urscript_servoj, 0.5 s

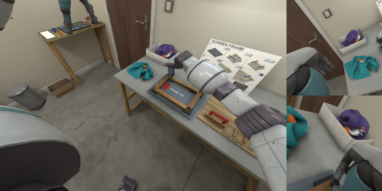R joints 92 11 -74 69 44 -59 35, 884 140 42, 1 1 -100, 90 43 1, 3, tips 23 41 132, 27 73 135, 9 56 79. L joints 36 79 28 119 82 -95 24, 539 516 447, 0 0 -100, -100 0 0, 119, tips 21 13 152, 30 -130 154, 6 -130 154. Torso joints 451. Base. Camera 195 34 602, 55 29 -78, 46 -89 0
servoj([1.6043, 0.1967, -1.2953, 1.2117, 0.7724, -1.0285, 0.6051]) # right
rq_move(249) # right
set_thumb([0.023, 0.041, 0.132]) # right
set_index([0.027, 0.073, 0.135]) # right
set_middle([0.009, 0.056, 0.079]) # right
servoj([0.6359, 1.3865, 0.4815, 2.0803, 1.4315, -1.6590, 0.4201]) # left
rq_move(0) # left
set_thumb([0.021, 0.013, 0.152]) # left
set_index([0.030, -0.130, 0.154]) # left
set_middle([0.006, -0.130, 0.154]) # left
set_torso([0.451])
set_base([0.000, 0.000, 0.0000])

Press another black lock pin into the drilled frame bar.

servoj([1.6006, 0.1937, -1.2971, 1.2069, 0.7689, -1.0303, 0.6040]) # right
rq_move(255) # right
set_thumb([0.025, 0.054, 0.126]) # right
set_index([0.030, 0.060, 0.128]) # right
set_middle([0.009, 0.056, 0.080]) # right
servoj([0.6373, 1.3908, 0.4782, 2.0772, 1.4338, -1.6550, 0.4198]) # left
set_base([0.000, 0.000, 0.0005])
